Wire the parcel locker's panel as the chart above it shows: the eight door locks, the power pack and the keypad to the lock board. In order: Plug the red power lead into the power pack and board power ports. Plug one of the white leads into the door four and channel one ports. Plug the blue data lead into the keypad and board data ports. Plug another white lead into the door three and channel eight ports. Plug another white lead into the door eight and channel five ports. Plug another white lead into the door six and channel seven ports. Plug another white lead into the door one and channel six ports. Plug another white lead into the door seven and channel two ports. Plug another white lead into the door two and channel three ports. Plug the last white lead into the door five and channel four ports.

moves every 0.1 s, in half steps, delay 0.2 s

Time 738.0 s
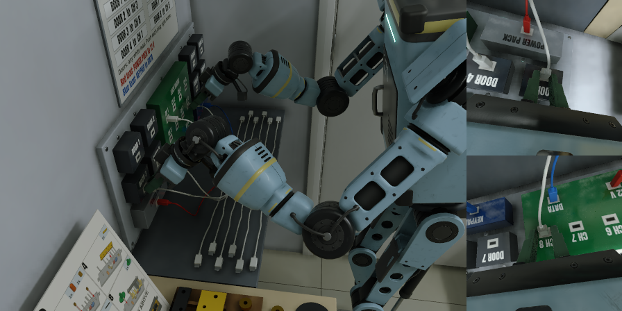C536 R461660538432572512482500402027e565659539 L443660444431571513482500402025e538652396

R504498498
R511496498 L508496499
R520492500 L518492496
R534486505502506501500 L533488489500496500500e514506481
R545486510502512501500 L544486483500488500500e520510480
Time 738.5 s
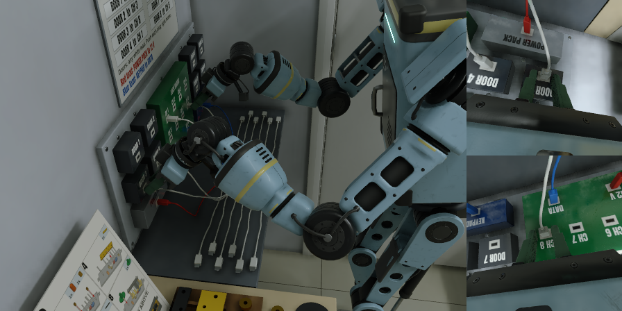C536 R462660538432572512482500402027e566659539 L444660444431571513482500402027e539653396

R549492525500522500500 L549494473500480500500
R545498540500532500500 L545500466500472500500
R544502549500536500500 L541504463500466500500
R543504550500538500500 L541504463500464500500
R544504552500538500500 L541506463500464500500
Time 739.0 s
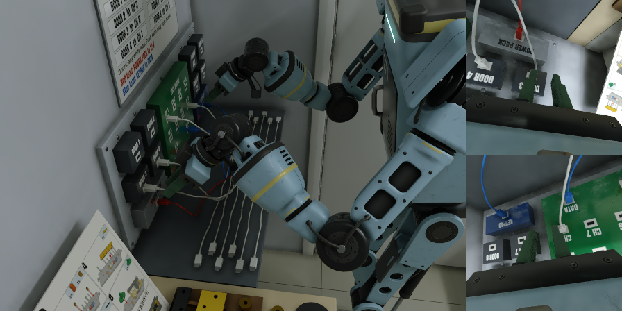C536 R474658545435571526463500407027e572663537 L456659437429571501499500400027e545656392

R544504552502538501500 L537512465500462500500
R544504552502538501500e515508503 L530522472498462499500
R544508552500538500500 L521530481498464499500
R537516554500540500500 L514540488500464500500
R530528554500540500500 L507546493500464500500
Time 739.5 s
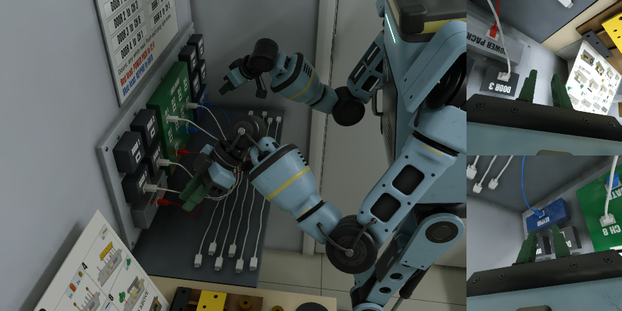C536 R487659559447571547433500426027e577666536 L465662428433571477533500406027e551661394

R526538553501538498500 L505548494500464500500
R522546555501538498500 L505548494500464500500
R517552554500538500500 L506550495500464500500
R516558553500536500500 L505552496500464500500e497502535
R513564547500534500500 L504556498500464500500e494498535
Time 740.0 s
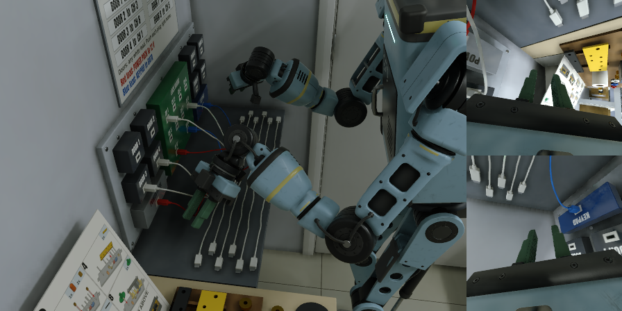C536 R494669574469571563411500455027e579667536 L467675425445571456563500422027e553664404

R510572541500532500500 L501560498500464500500
R505578533500530500500 L503562500500466500500
R506580526498526499500 L503560500500468500500
R504562518500518500500 L500544500500476500500
R502542511500512500500 L500528500500486500500
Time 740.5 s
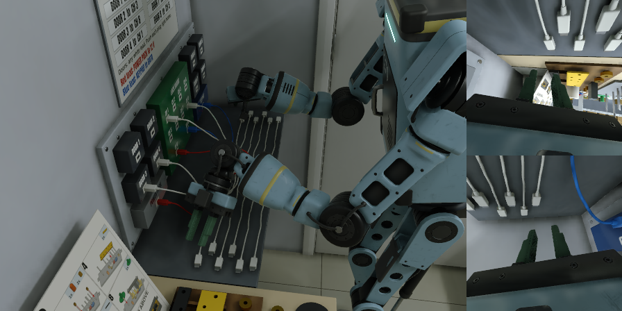C536 R497688585490571570401501485027e578666536 L468691425463571440585500448027e552664414

R499520504 L502514501500494500500
L502504501
R501500498
hold
R500502500 L500502500501500498503
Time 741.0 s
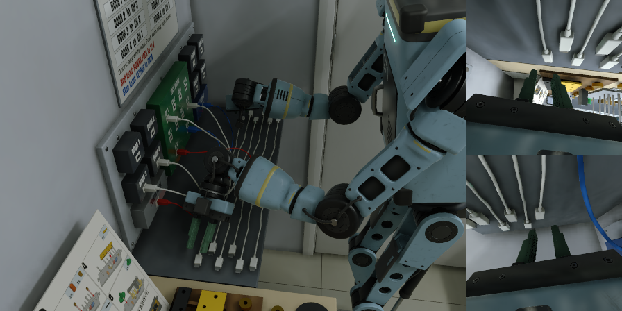C536 R497696587495571570400501492027e576666537 L468696425469571436590500457027e550663420

R500510500 L499510502
R500520500 L499520504
R500530500e504502508 L499532504
R502534501 L498536506
R502530501 L499530504
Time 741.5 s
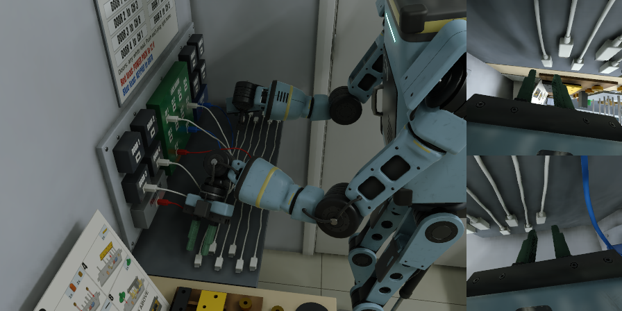C536 R498699587495571570400501492027e577666537 L468699425470571436590500457030e550663420

R500520500 L500518503
L500510500
R500502500
hold
R500500500500500500473 L500500500502500501470
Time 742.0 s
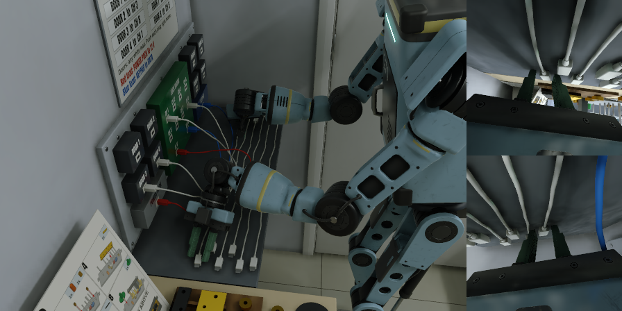C536 R498705587495571570400501492027e577666538 L468705426470571436590500457030e551663421

R500500500
hold
hold
hold
hold
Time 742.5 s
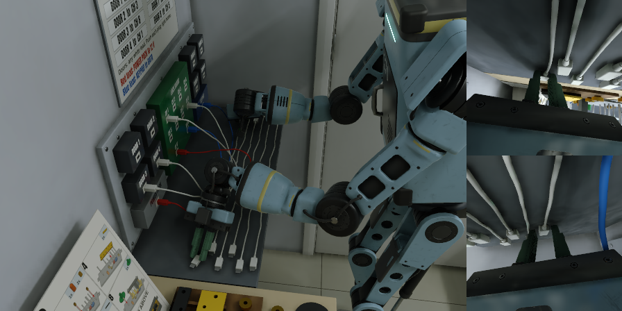C536 R498705587495571570400501492027e577666538 L468705426469571437590500457015e551663421

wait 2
L500498500
R498494499 L502492501498502499500
R498486496500496500500 L504484505497506500500
R498476496502490501500 L512476511499512502500
R498470496502486501500 L522470514499520502500
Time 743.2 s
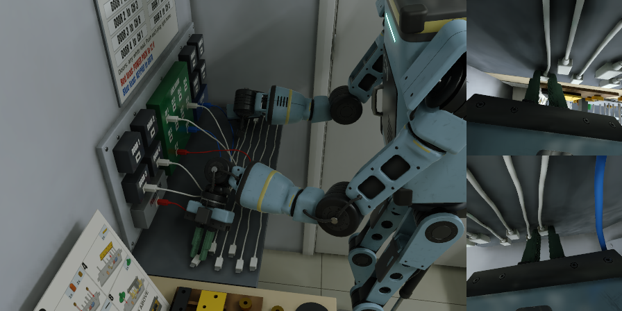C536 R498704587495571570400501492015e577666538 L468704426469571437590500456015e551663421

R498468499500480500500 L537472517496528502500
R497468500500474500500 L549476521495534504500e551526450
R498470503500472500500 L554478521495538504500
R495468504500472500500 L554478521496538502500
R496468505500470500500 L549476528496538502500
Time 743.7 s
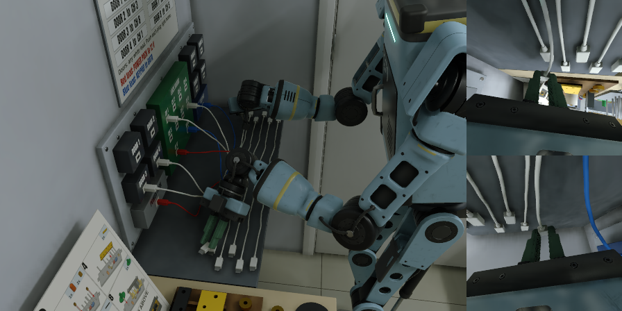C536 R497697587483571569403500476015e582668539 L476697430455569444578501438015e560669413

R496468505500470500500 L542474538498538503500
R496466505500470500500 L531468549498538503500
R498462503500470500500 L518462560498538503500
R498460503500470500500 L513460568498538503500e490496493
R498458503500472500500 L510458571498538503500e482496497
